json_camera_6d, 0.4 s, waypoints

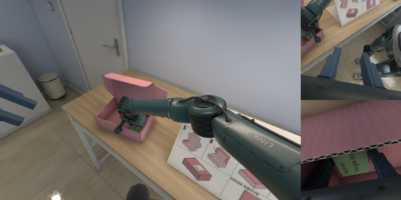R -63 132 708, 14 52 84, -91 -26 31, 63. L -261 23 285, 74 48 47, 7 64 -76, 36. Base. Head -4 40. Camera 578, 0 -77 -64
{"right": {"position": [-0.063, 0.132, 0.708], "rotation": [-0.385, 0.811, -0.440, -0.913, -0.264, 0.312], "gripper": 0.063}, "left": {"position": [-0.261, 0.023, 0.285], "rotation": [0.665, -0.599, -0.445, 0.066, 0.642, -0.764], "gripper": 0.036}, "base": [0.000, 0.000, 0.000], "head": [-0.071, 0.699]}

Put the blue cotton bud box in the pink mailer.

{"right": {"position": [-0.072, 0.077, 0.620], "rotation": [-0.385, 0.811, -0.440, -0.913, -0.264, 0.313], "gripper": 0.068}, "left": {"position": [-0.261, 0.023, 0.285], "rotation": [0.665, -0.599, -0.445, 0.066, 0.642, -0.764], "gripper": 0.036}, "base": [0.000, 0.000, 0.000], "head": [-0.072, 0.699]}
